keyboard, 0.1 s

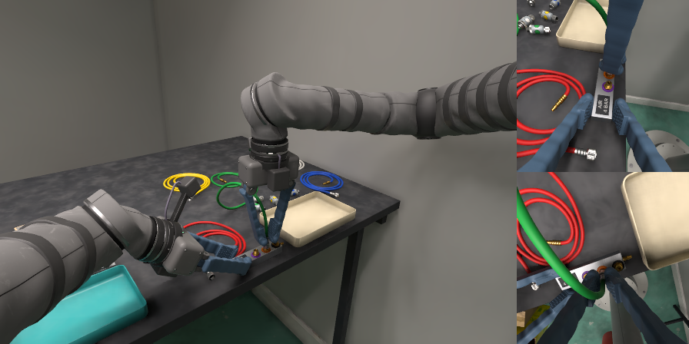R 21 346 504, 0 100 0, 89 0 45, 6. L -37 373 466, 64 59 50, 61 0 -79, 27. Camera 396, 1 39 92, 100 -1 0

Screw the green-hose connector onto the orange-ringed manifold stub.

R> q2 z15 L> x26
